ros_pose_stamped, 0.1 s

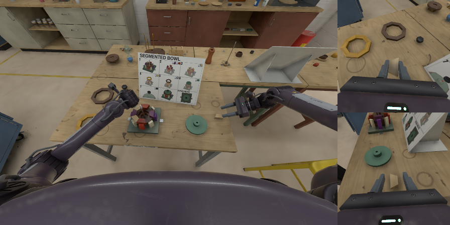R 517 -339 69, 10 78 -61, 99 -13 0, 51. L 546 288 120, 45 56 -69, 78 -62 0, 26. Base. Head 0 56. Camera 127 -1 642, 56 0 -83, 0 -100 0
right_pose: {position: {x: 0.5172, y: -0.3393, z: 0.0690}, orientation: {x: -0.675, y: -0.593, z: -0.330, w: 0.291}}
right_gripper: {position: 0.0507}
left_pose: {position: {x: 0.5462, y: 0.2875, z: 0.1203}, orientation: {x: -0.829, y: -0.399, z: -0.353, w: 0.168}}
left_gripper: {position: 0.0257}
base: {forward: 0.0000, left: 0.0000, turn_left: 0.000}
head: {pan: 0.000, tilt: 0.977}

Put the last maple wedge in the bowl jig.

right_pose: {position: {x: 0.5168, y: -0.3394, z: 0.0690}, orientation: {x: -0.675, y: -0.593, z: -0.330, w: 0.290}}
left_pose: {position: {x: 0.5601, y: 0.2444, z: 0.1409}, orientation: {x: -0.854, y: -0.344, z: -0.363, w: 0.145}}
left_gripper: {position: 0.0000}
base: {forward: 0.0000, left: 0.0001, turn_left: 0.000}
head: {pan: -0.002, tilt: 0.977}
